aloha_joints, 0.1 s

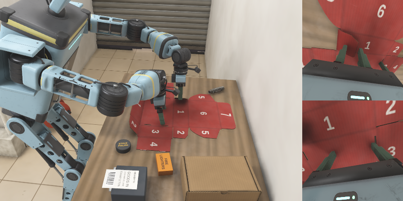R joints 102 16 -96 83 68 -76 72, 549 -45 16, 18 0 -98, -2 -100 0, 109. L joints 106 12 -94 56 92 -72 41, 631 70 53, 4 -17 -98, -3 -98 17, 35. Torso joints 426. Base. Camera 560 -1042 799, -6 82 -58, 100 7 1
[1.851, 0.217, -1.639, 0.973, 1.608, -1.255, 0.715, 0.32, 1.773, 0.278, -1.672, 1.449, 1.195, -1.325, 1.257, 0.99, 0.426, 0.000, 0.000, 0.000]

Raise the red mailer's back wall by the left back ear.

[1.938, 0.161, -1.669, 0.875, 1.675, -1.391, 0.679, 0.50, 1.746, 0.270, -1.689, 1.420, 1.183, -1.298, 1.240, 1.00, 0.425, 0.000, 0.000, 0.000]
